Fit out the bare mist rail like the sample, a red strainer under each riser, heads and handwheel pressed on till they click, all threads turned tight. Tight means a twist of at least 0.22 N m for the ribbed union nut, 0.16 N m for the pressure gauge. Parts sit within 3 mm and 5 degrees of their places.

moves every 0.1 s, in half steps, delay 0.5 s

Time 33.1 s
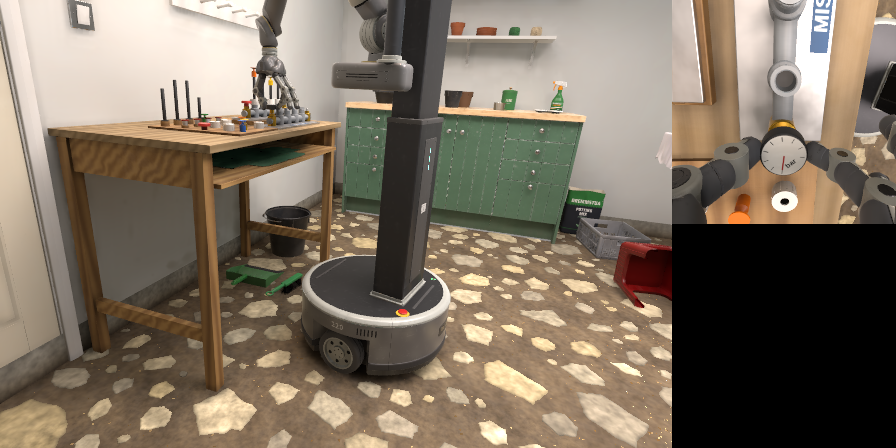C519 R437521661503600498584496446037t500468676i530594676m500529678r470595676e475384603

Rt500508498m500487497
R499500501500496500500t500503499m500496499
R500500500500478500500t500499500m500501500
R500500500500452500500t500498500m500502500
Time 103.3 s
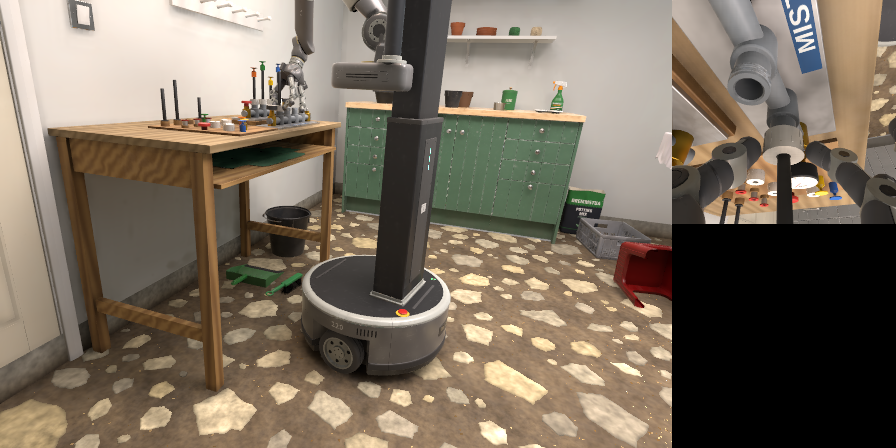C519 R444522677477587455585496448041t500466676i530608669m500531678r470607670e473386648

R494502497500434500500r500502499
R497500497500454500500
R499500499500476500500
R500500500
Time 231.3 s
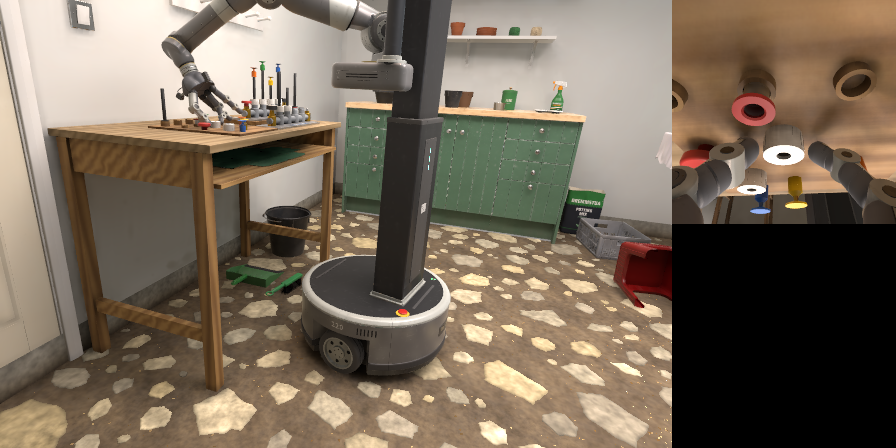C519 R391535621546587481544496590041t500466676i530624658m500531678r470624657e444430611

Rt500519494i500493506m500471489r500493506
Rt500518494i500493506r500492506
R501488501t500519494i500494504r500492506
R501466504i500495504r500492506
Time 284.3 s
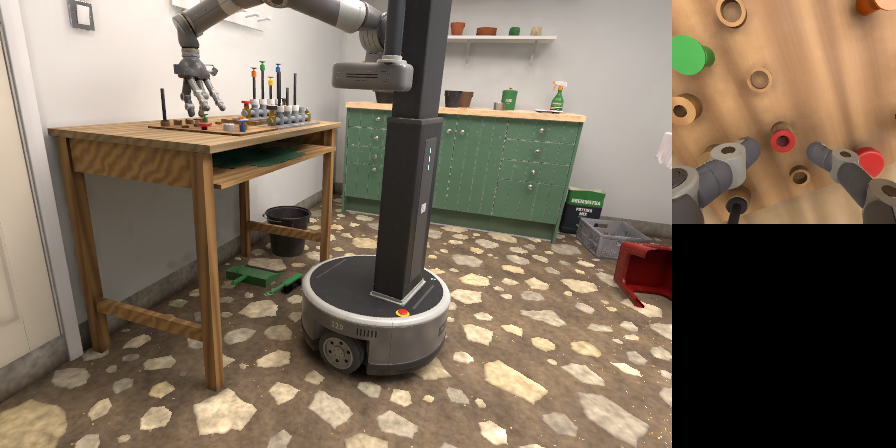C519 R375530623505600495574493433029t500471674i530620661m500523675r470622660e454436578

Rt500504500i500503497m500497500r500501499
Rm500495500
Rt500505500i500501499m500494500
Rt500505500m500495500
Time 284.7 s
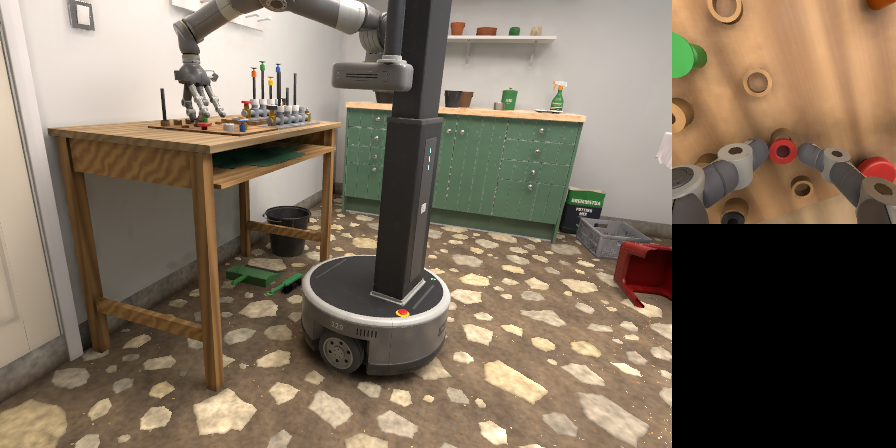C519 R375533623505600495574493433033t500470675i530621660m500527677r470623659e453437578

Rt500505500m500495500
Rt500502500m500497499
Rt500504499i500500499m500493498r500499500
Rt500507498i500496504m500489496r500495504
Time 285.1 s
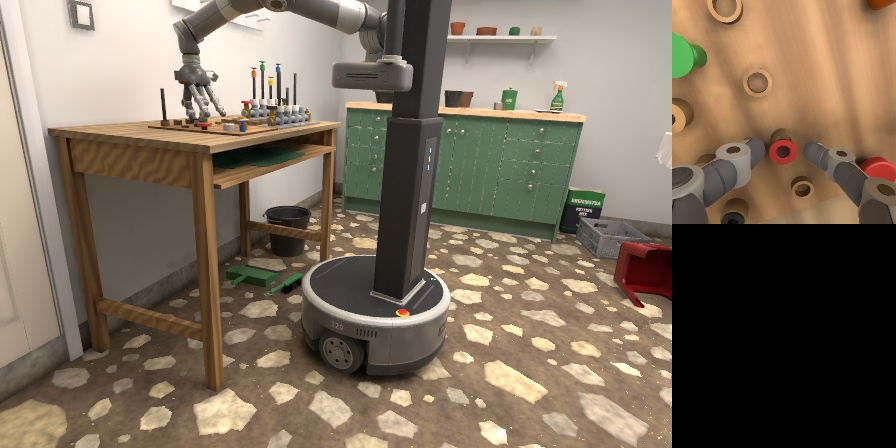C519 R375533623505600495574493433031t500472676i530622659m500526678r470622659e453437578

R500498500i500492506m500489496r500492506
R500484500t500508498i500492506r500493505
R500462503i500492506m500490497r500496503e506486497
R503434506i500492505r500499501
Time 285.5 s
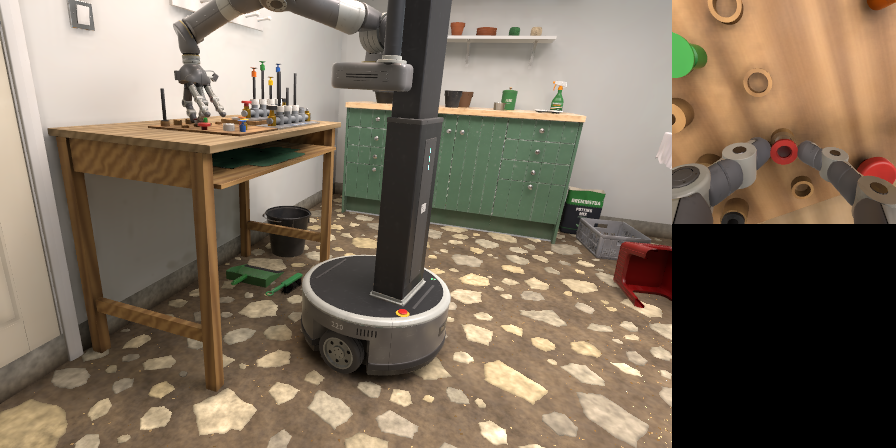C519 R375533623505600495574493433023t500476676i530622659m500522678r470623659e453437578

R506412516t500507497i500493505
R516400535
R526400555i500495503r500499500
R537412572i500500499
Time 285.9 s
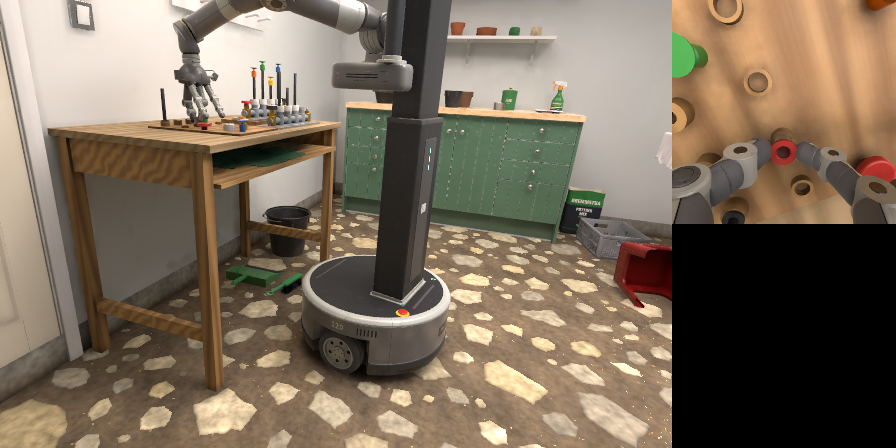C519 R375530623505600495574493433020t500477676i530613666m500520677r470609670e454435577

R548426584
R556438590i500498501r500495503
R562448593i500493504r500493504
R566456595
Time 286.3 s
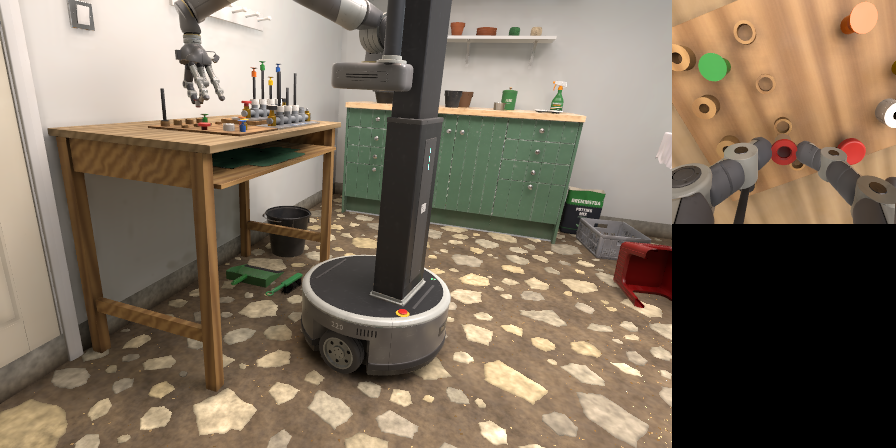C519 R378511628504600496574494433020t500477675i530607671m500521678r470609670e457422580

R567458596
R569462595
R571466592r500498501
R573470593
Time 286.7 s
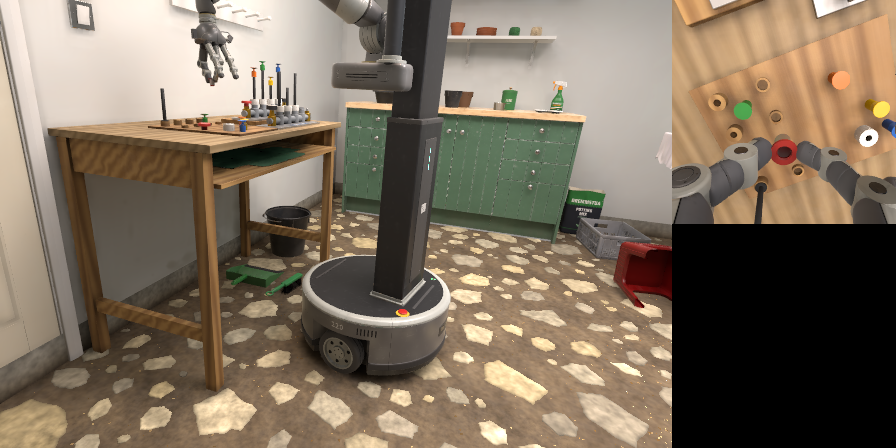C519 R389495647504600495574493433020t500477675i530604672m500521678r470605672e460409588

R576472593
R577476592
R579478591
R581482591
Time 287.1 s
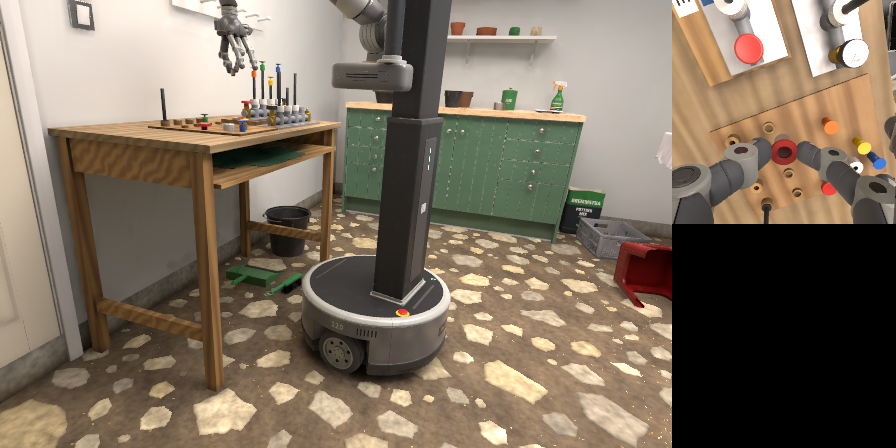C519 R404486668505600495574493433020t500477675i530599675m500521678r470600674e463399597

R583488590
R584494588
R586502587
R586518581
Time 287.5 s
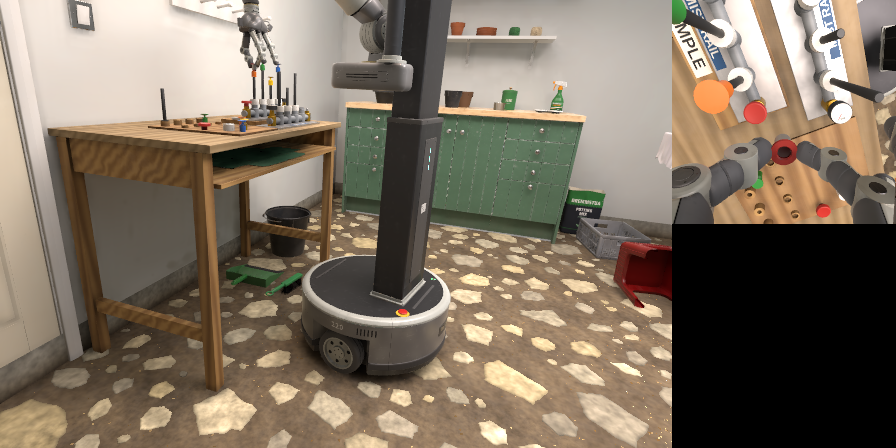C519 R421480688505600495574493433020t500477675i530598675m500521678r470599675e465392608

R583536575
R574562562
R560586548
R538602530
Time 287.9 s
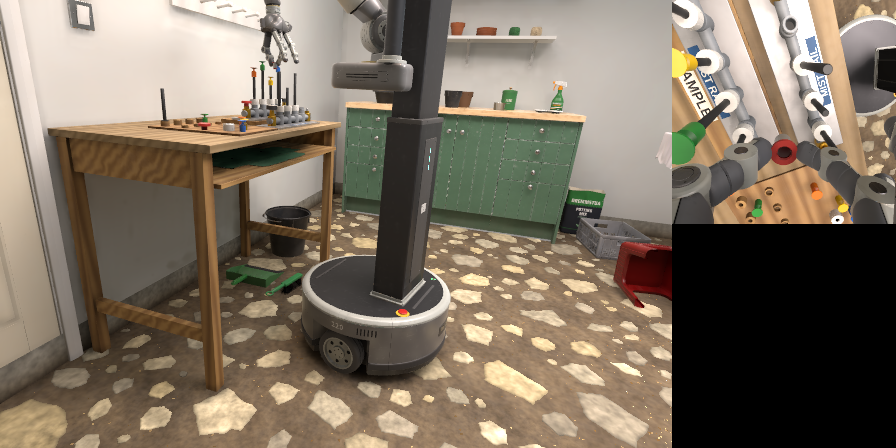C519 R440478708505600495574493433020t500477675i530598675m500521678r470599675e467389622

R522606515
R510586505
R503560500
R500530497
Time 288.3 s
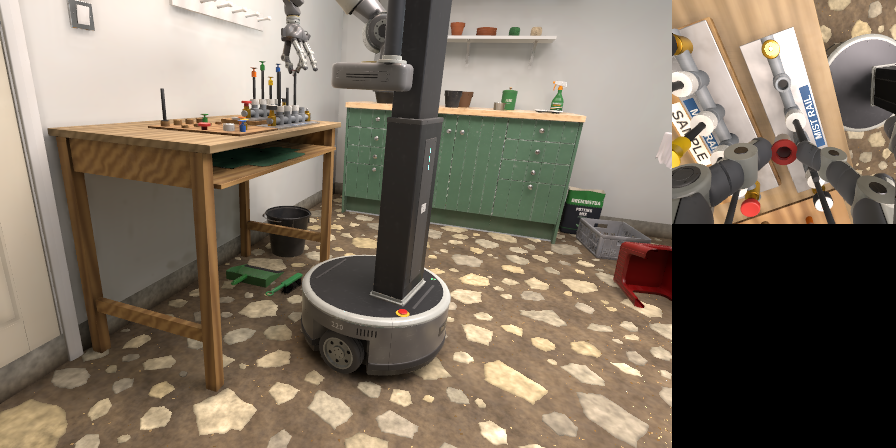C519 R457489724505600494574493433020t500477675i530598675m500521678r470599675e464392635

hold
hold
hold
R500512503499500501500
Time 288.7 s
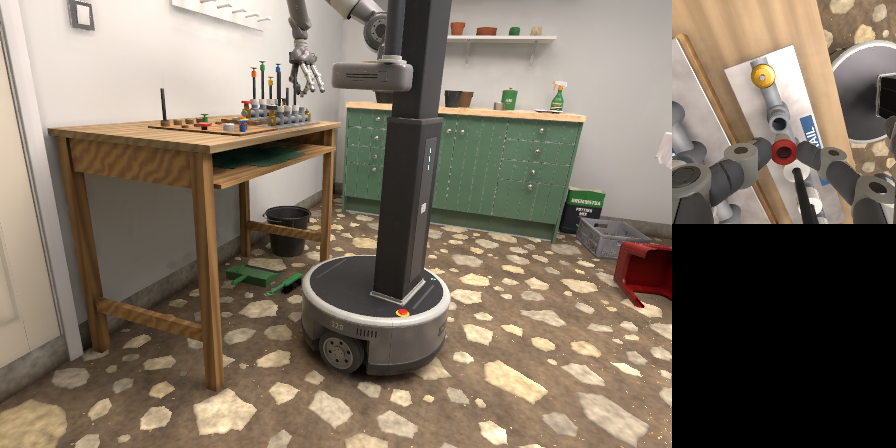C519 R462509727505600495574493433020t500477675i530598675m500521678r470599675e459400641

R500522503497500503500
R500522503
R499518501
R499516499
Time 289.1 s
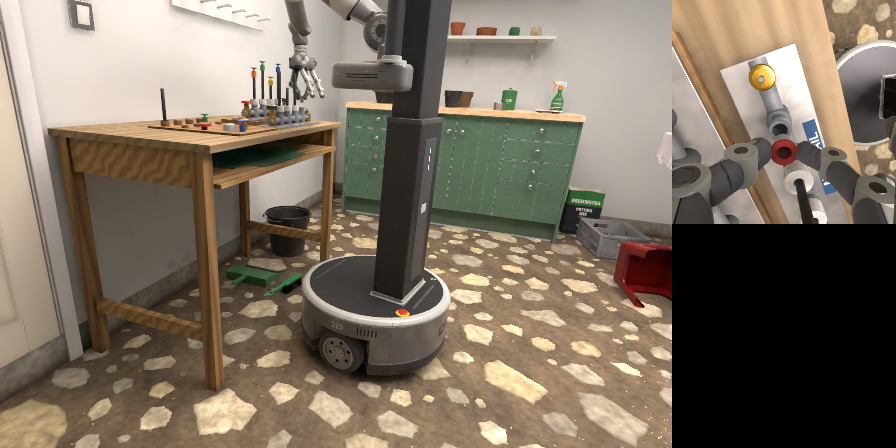C519 R462511726505600495574493433020t500477675i530598675m500521678r470599675e458401640

R500516500
R501518501
R500518500
R500518500
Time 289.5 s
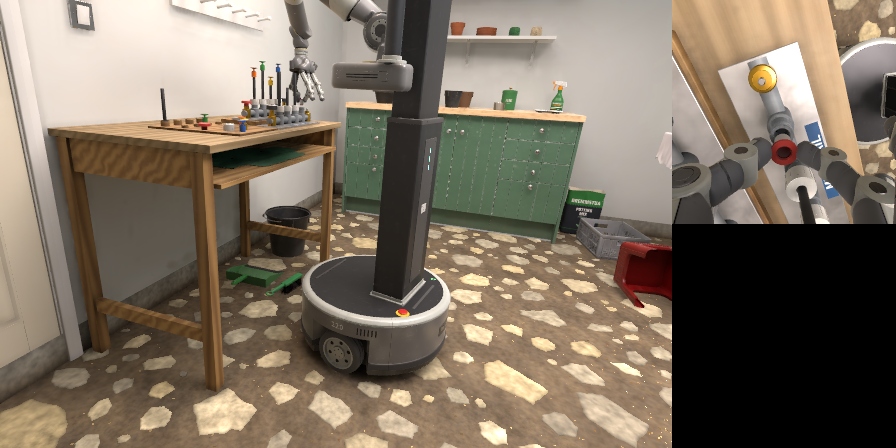C519 R462515727504600494574493433020t500477675i530598675m500521678r470599675e457403643

R500514500
R500508500
hold
hold
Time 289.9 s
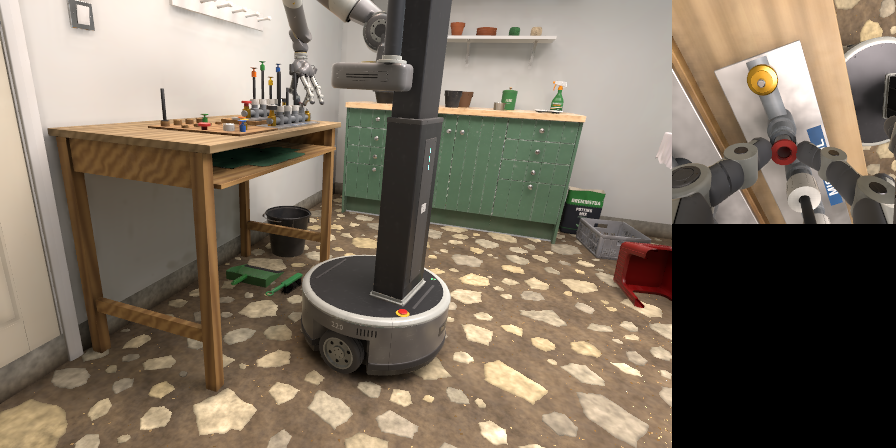C519 R462519727504600494574493433020t500477675i530598675m500521678r470599675e456405644

Rt500503499m500494498
Rt500501500m500499500
R500500500499498499500t500499500m500502500
R500498500t500497500m500503500
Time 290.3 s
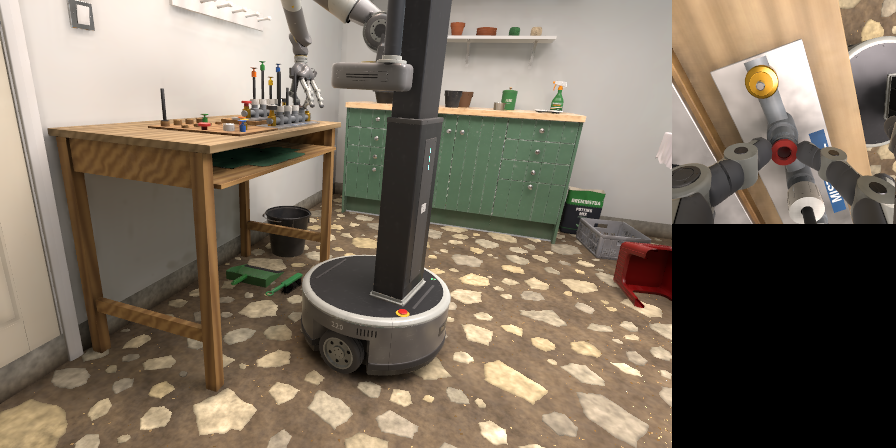C519 R462522727504600494574493433020t500477675i530598675m500521678r470599675e456406644

R500482500t500496500m500504500
R500460497t500496500
R500430494i500509495r500508495
R498406489t500498500i500515491m500502500r500515491
R495392477500496500500t500498500i500520487r500516490e533446453
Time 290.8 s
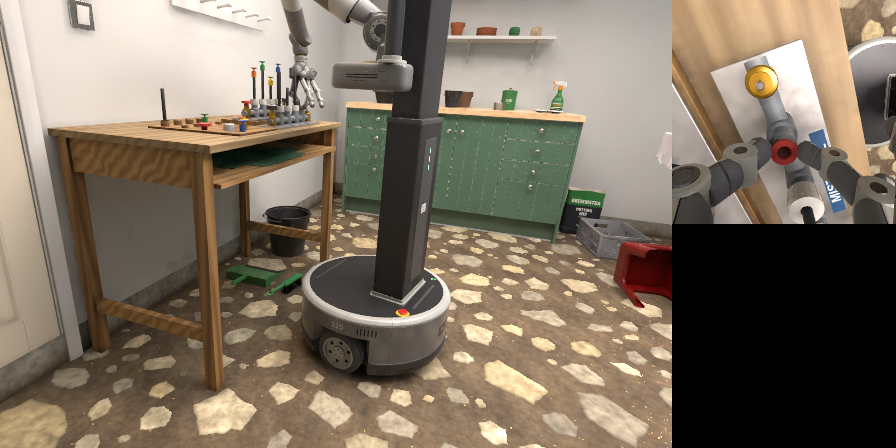C519 R462522727505600493574492434023t500476675i530598675m500523678r470599675e456406645

R490390463500492500500i500516488r500515489
R478400444500490500500i500510492r500511491
R466414428499488499500i500505496r500509493
R454438412499486499500
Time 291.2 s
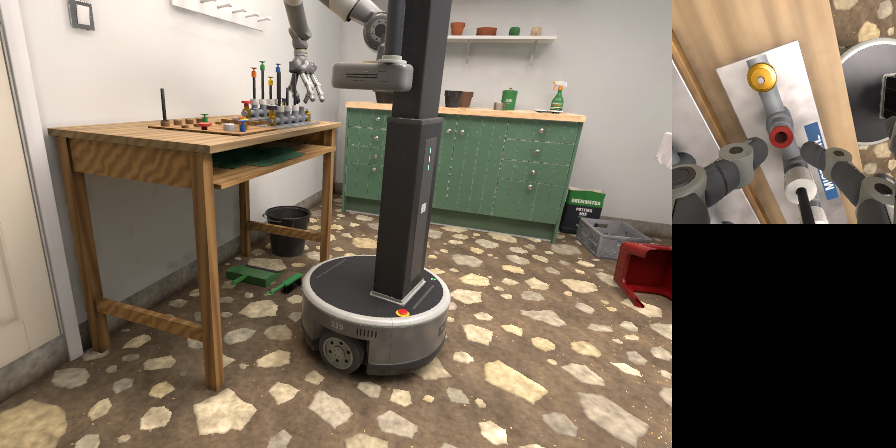C519 R462510726504600494574492433030t500472675i530603673m500526678r470603673e460398640

R443460403499486499500i500505496
R436478401499484499500i500503497r500501499
R429492402499482499500
R424502404499482499500i500502498
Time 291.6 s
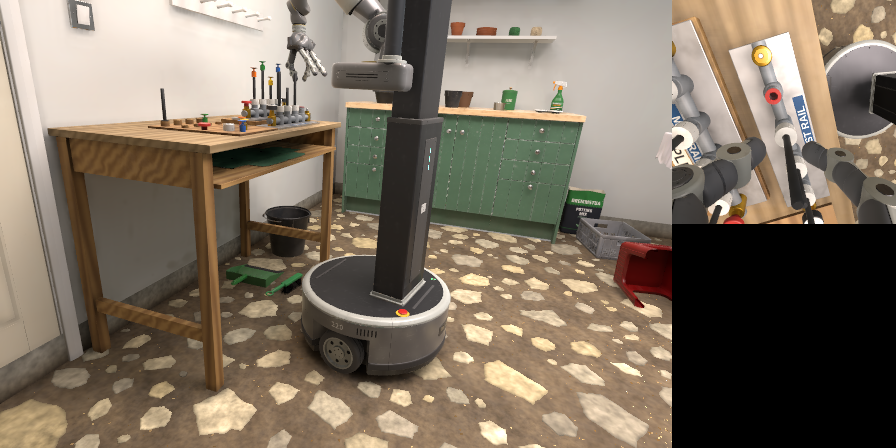C519 R458487716504600495578494438033t500471675i530619662m500527678r470620660e469386625

R422510406499482499500i500504496
R421514409499480499500
R420518413500480500500
R417522416499480501500
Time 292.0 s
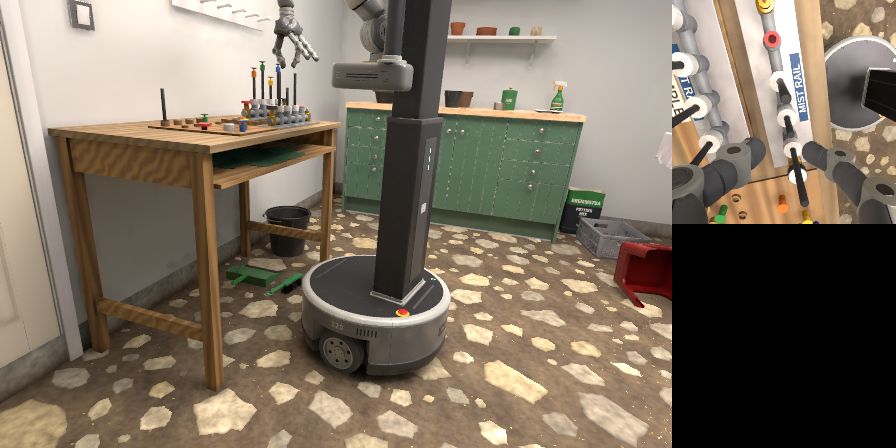C519 R445479696505600496585493448033t500471675i530623659m500527678r470624657e475383608

R415526417499480501500
R414526422499482501500
R412528423500482500500
R409530426500482500500
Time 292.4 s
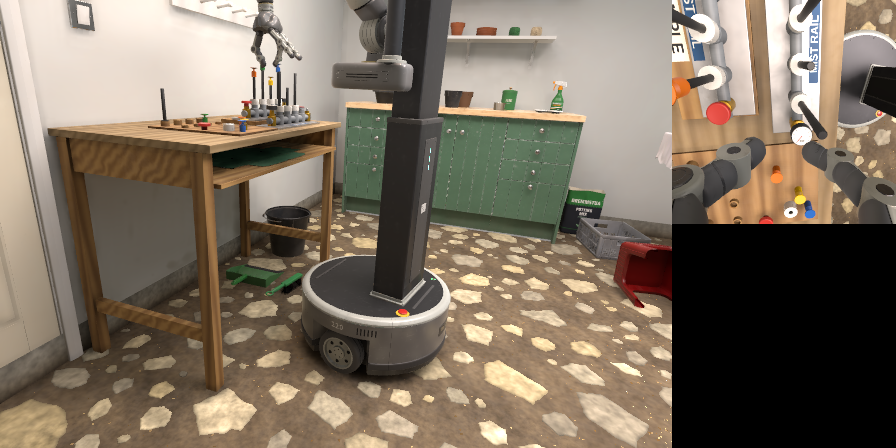C519 R428481675507600497592492461033t500471675i530622659m500527678r470625657e475387596

R409532429500484503500
R408534433500484503500
R406534434499484501500
R403536440499486501500
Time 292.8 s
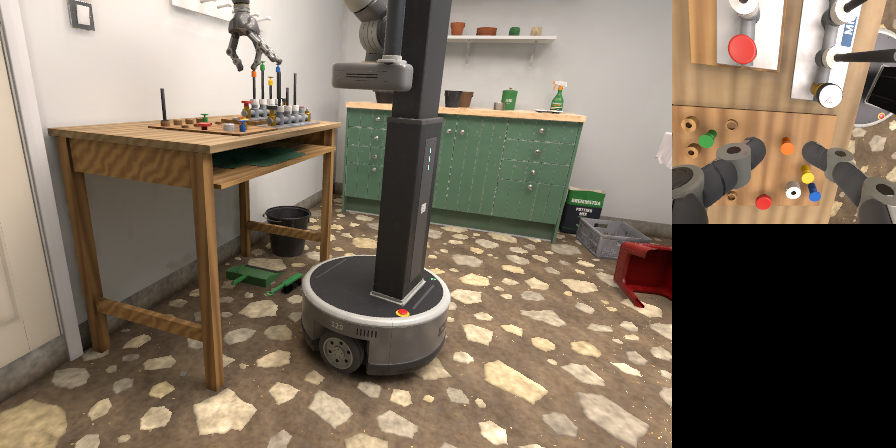C519 R409487657508600498596492474033t500471675i530622659m500527678r470625657e470394590

R402540444500488503500
R403542451500492503500
R405542457500494503500
R418544470
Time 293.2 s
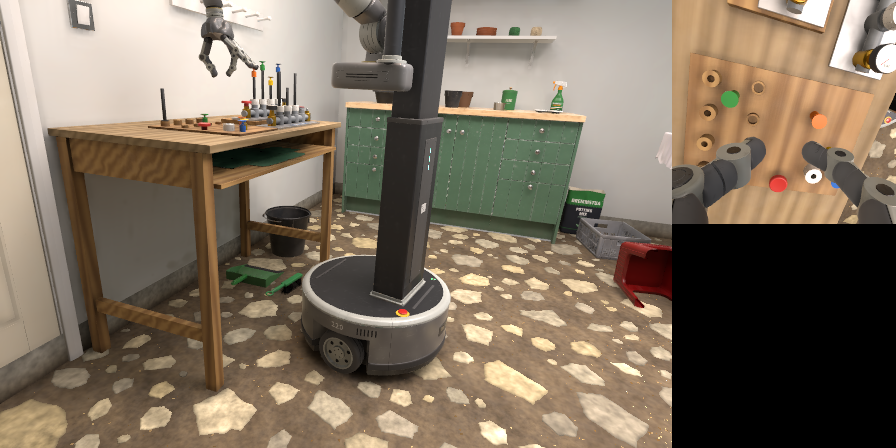C519 R388494641509600499599491487033t500471675i530622659m500527678r470625657e461406589

R430544480
R438542486
R456544494
R476542500
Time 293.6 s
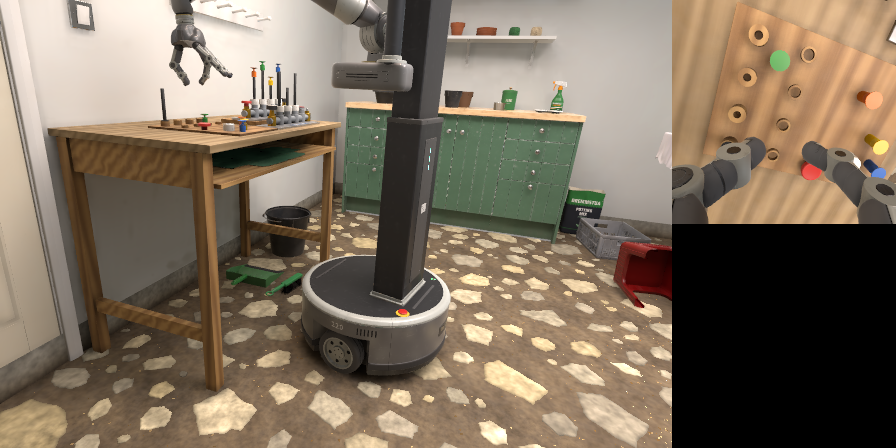C519 R367503628510600500599491495033t500471675i530622659m500527678r470625657e450423595

R490522504
R496504504
hold
R500500503499500501500
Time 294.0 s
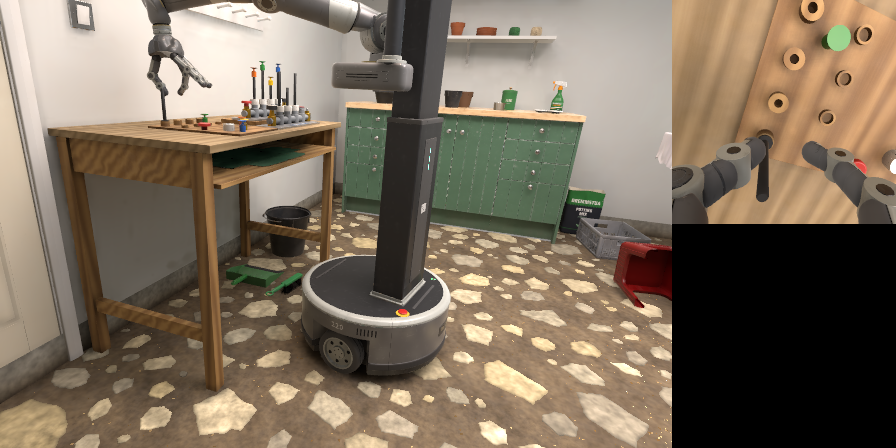C519 R352513623509600501599491496033t500471675i530622659m500527678r470625657e442439606

hold
hold
R499506479t500503500i500503497m500497500
R497514459t500506499i500501499m500489497r500498502
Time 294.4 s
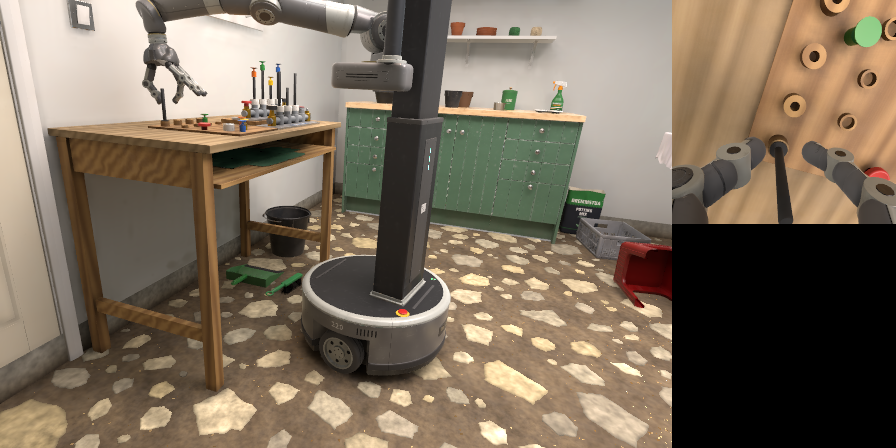C519 R350518623508600500600492496033t500471675i530622659m500527678r470625657e441442608

R499516455t500502500i500503497m500497500r500500499
R500512465t500508498i500502498m500488496r500498502
R499506482t500500501i500505496m500503502r500501499
R500502494t500499501
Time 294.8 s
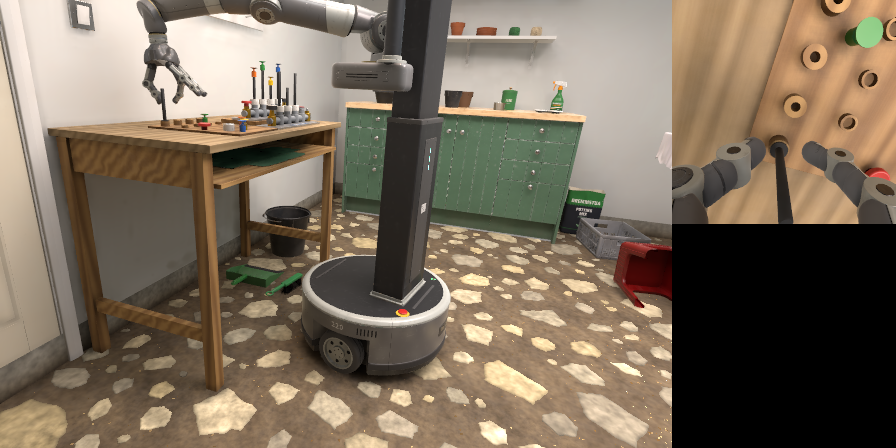C519 R350518623508600500600492496033t500471675i530622659m500527678r470625657e442441607

Ri500504496
Ri500501499r500503498
Rt500504500m500495500r500503497
Rt500510500
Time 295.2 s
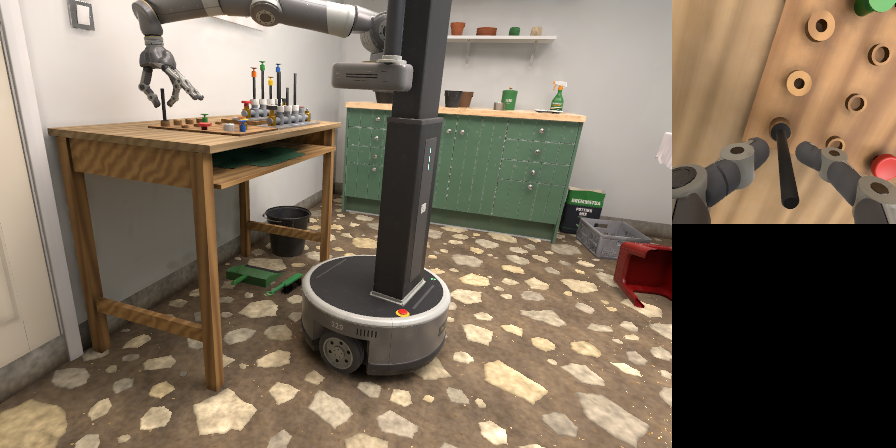C519 R349521614508600500600492496018t500476675i530621661m500518676r470624657e442444604

Rt500505500m500494500r500501499
Rt500505500m500494500
Rt500502499m500496498
Rt500510497i500496503m500485494r500495504
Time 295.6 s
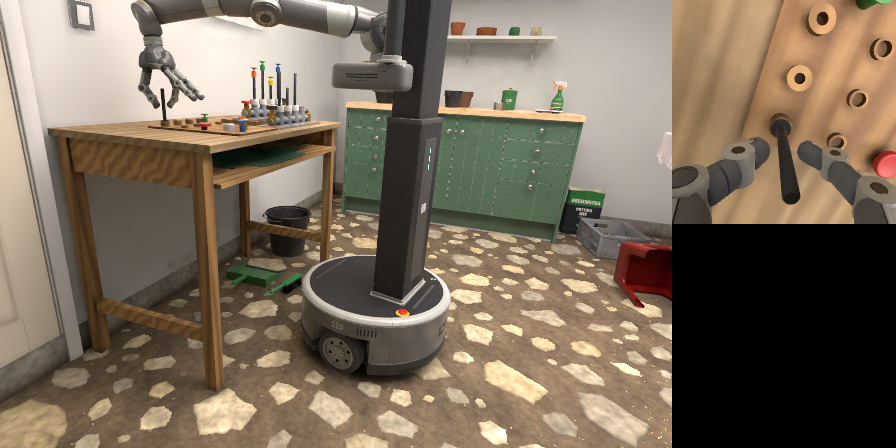C519 R349521614508600500600492496025t500474676i530625657m500523678r470623658e442443604

Rt500502499i500499500m500496498r500500501
Rt500509496i500496503m500485494r500496504
Rt500517492i500494505m500474487r500493505
Rt500522490i500493506m500467483
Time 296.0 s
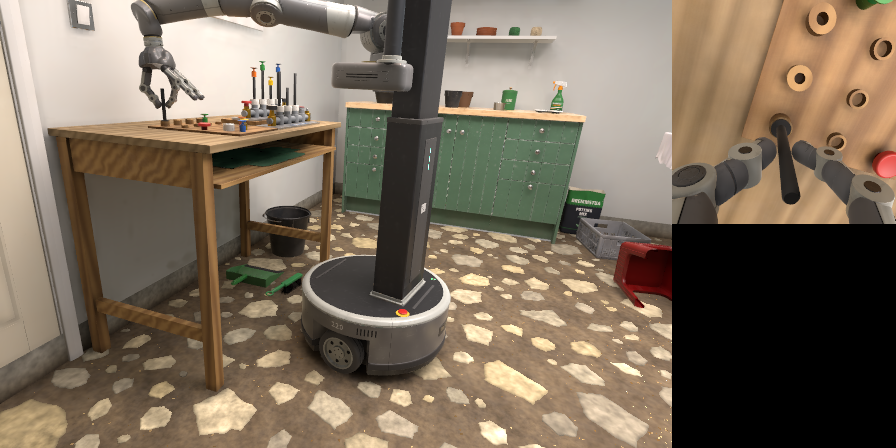C519 R349521614508600500600492496011t500481676i530625657m500516678r470625657e442443604

R501498501i500492506r500492506
R501486501i500492506m500469484r500492505
R501470501t500519491i500492505m500470484r500492505
R508452509t500518492i500492505m500471485r500492505
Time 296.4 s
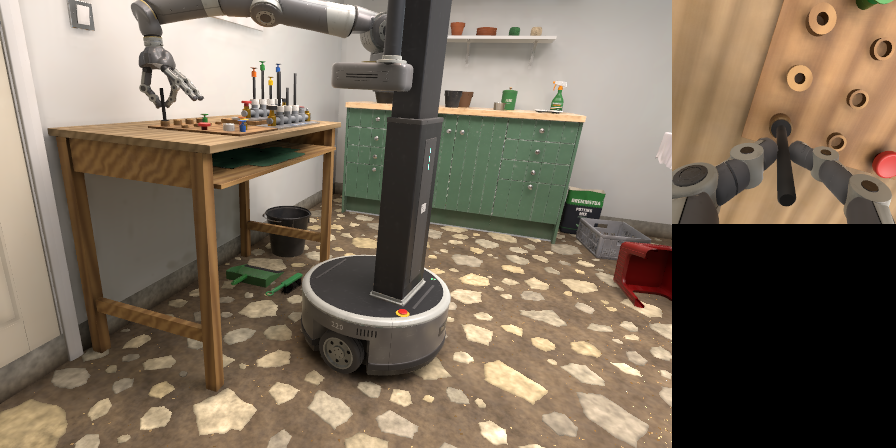C519 R349521614508600500600492496007t500483675i530621659m500513677r470622659e442443604

R519440521t500517492i500492505m500473486r500492505
R537440537i500492505m500473487r500492504
R553452552t500516493i500492504m500474487r500492504e530432462
R563458562i500493504r500493504
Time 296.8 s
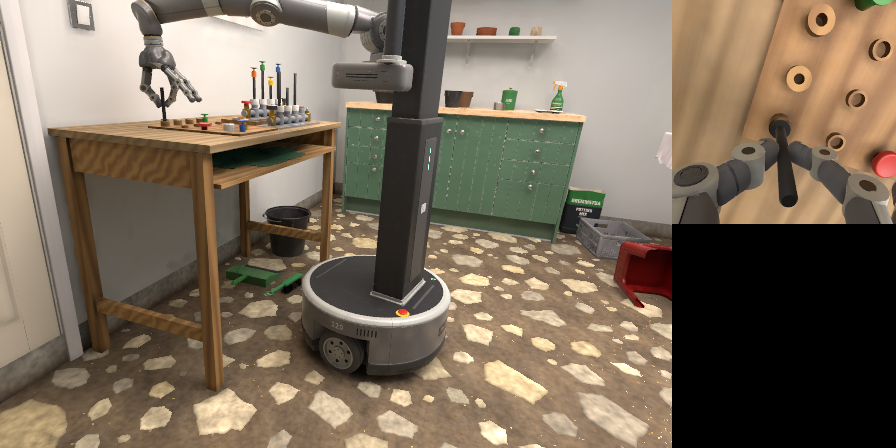C519 R350519614508600500600492496005t500484675i530612667m500512677r470611667e442442604

R574460574
R582460582i500496502r500496502
R586462587i500498501m500475488
R586466587
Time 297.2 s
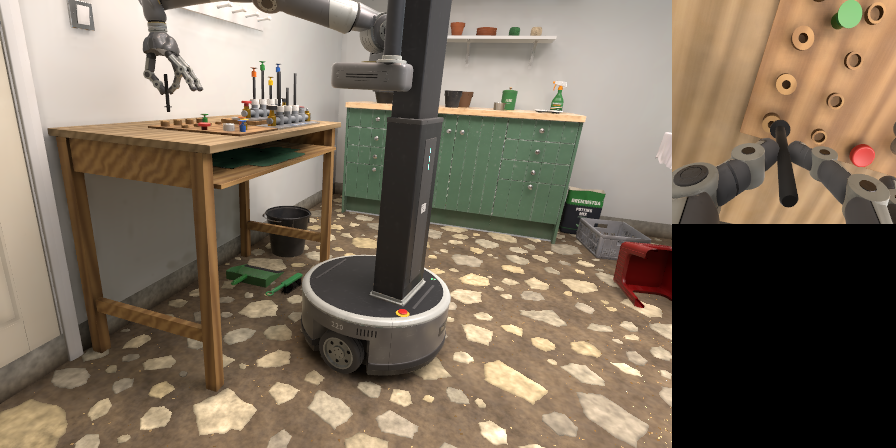C519 R355507621507600499600493496005t500484675i530602673m500513677r470601673e447428598

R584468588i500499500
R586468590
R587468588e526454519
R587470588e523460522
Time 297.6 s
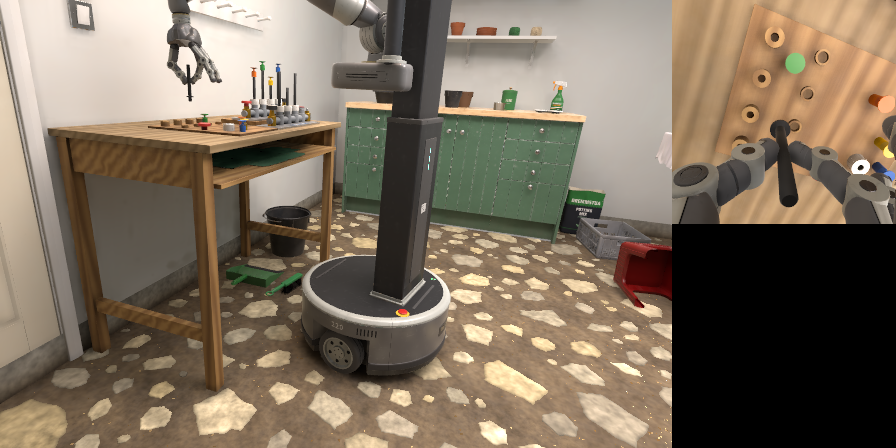C519 R372498637507600499600493496005t500484675i530596676m500513677r470595676e456411594

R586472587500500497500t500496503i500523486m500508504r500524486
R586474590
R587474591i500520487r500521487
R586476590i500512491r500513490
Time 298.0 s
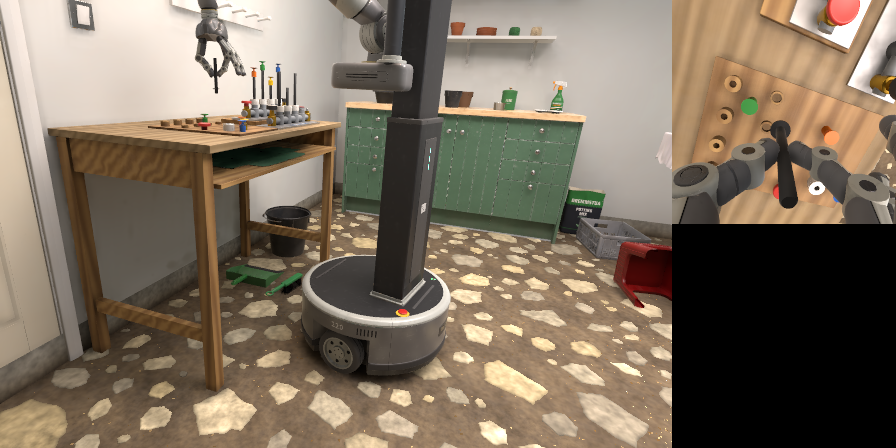C519 R391491656507600499600493496000t500488673i530594676m500506674r470594676e463399598

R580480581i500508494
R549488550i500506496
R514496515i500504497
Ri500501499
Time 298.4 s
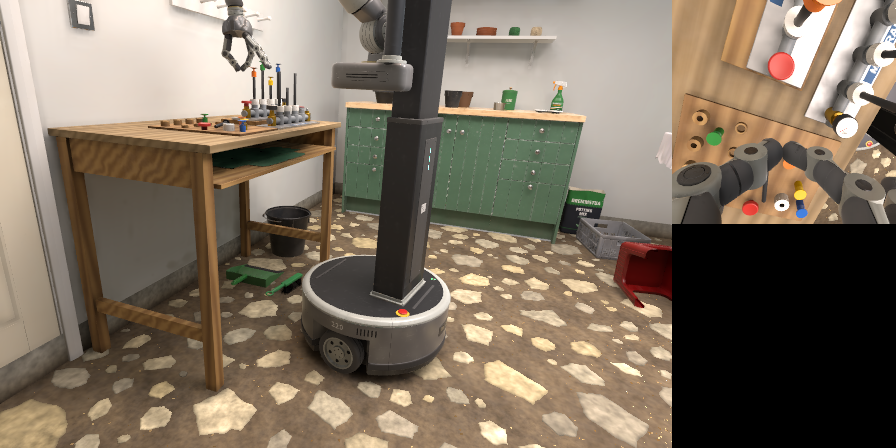C519 R411485675507600499600492496003t500485675i530613665m500511678r470615665e469389605

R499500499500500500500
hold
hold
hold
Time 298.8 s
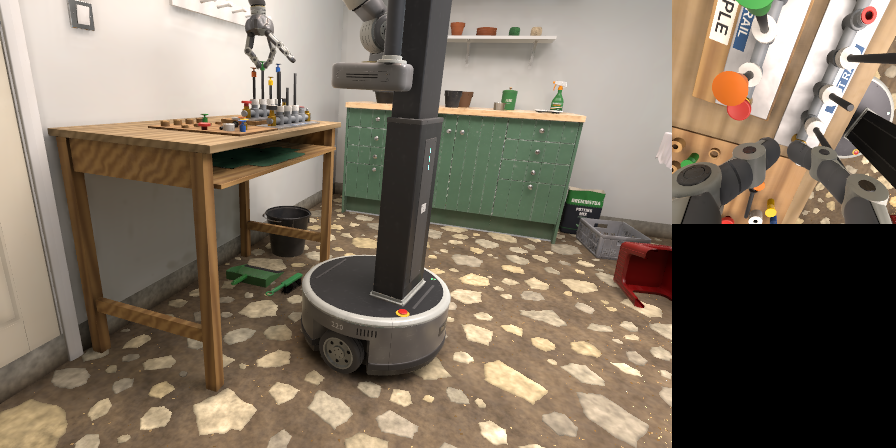C519 R425482689507600499600493496006t500484676i530624657m500513678r470624658e472385611

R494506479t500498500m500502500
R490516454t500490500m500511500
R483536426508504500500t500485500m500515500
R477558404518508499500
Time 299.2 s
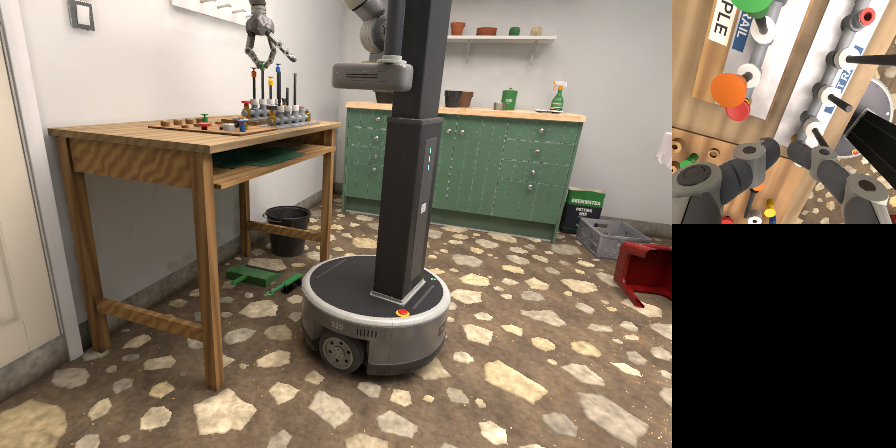C519 R425482689507600499600493496006t500484676i530624657m500513678r470624657e472385611

R476568394526512498500
R476570394530516497500
R476568400533516497500
R475568403534516496500
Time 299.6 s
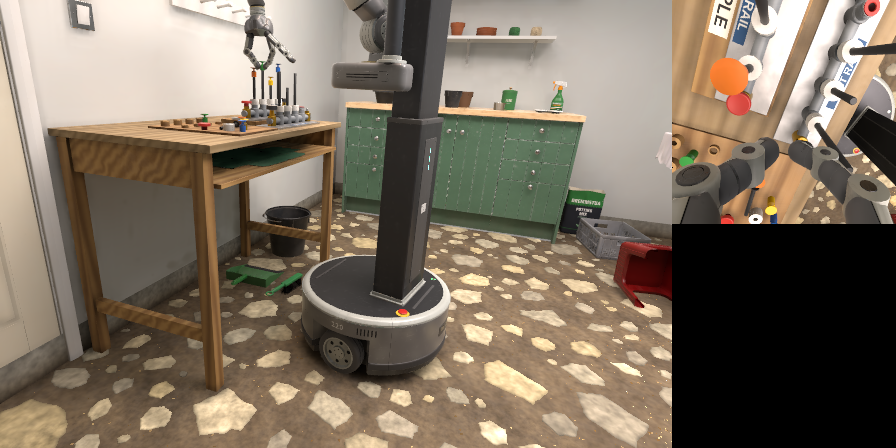C519 R423484682507600499600493496016t500480676i530624657m500519678r470624657e473386603

R478572400533516494500
R476576400527516494500
R475576403520512495500
R478574411516508496500
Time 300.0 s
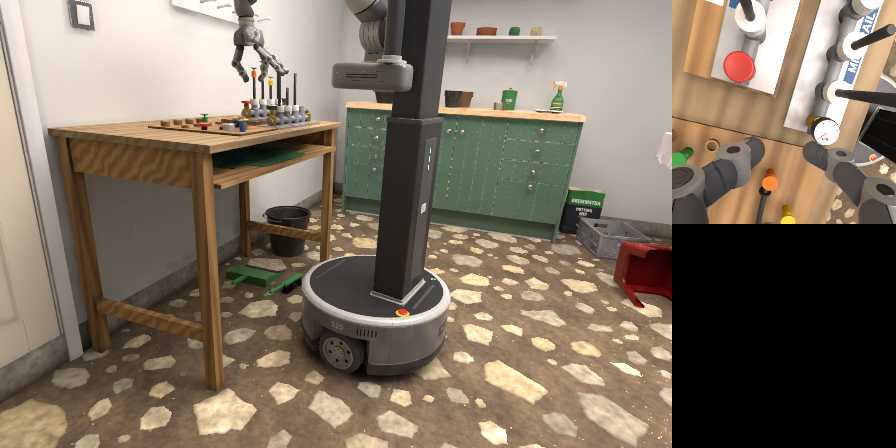C519 R417499660510598518598493484036t500469676i530624657m500528678r470624657e474401575

R486560434
R492544461
R496522484
hold
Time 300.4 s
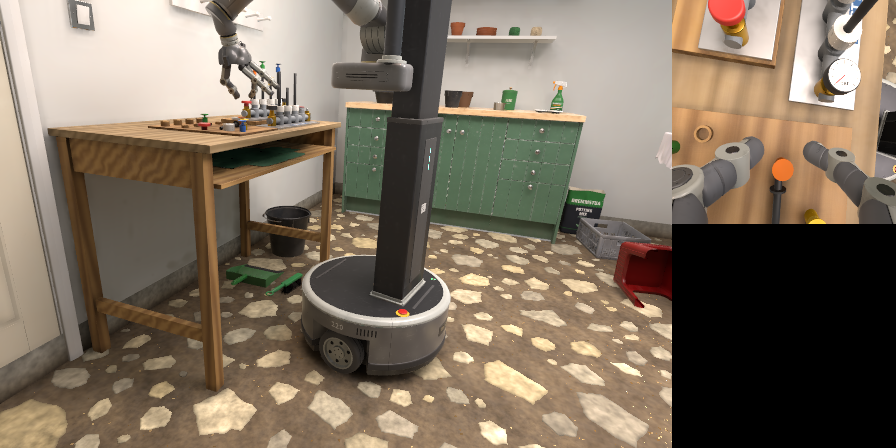C519 R412515638518590539595494470036t500469676i530624657m500528678r470624657e476426554

hold
hold
R501518504500498500500
R501536504
